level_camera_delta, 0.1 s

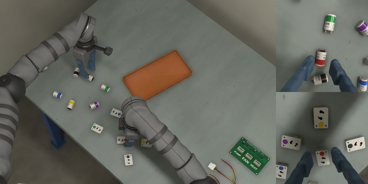R 17 1603 554, -8 100 0, 2 0 -100, 37. L -142 1598 823, 1 98 -19, -51 -16 -85, 30. Camera 2473, 3 91 42, 100 -3 0

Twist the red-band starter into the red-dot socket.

R500502500500500500500 L496503495500500500500
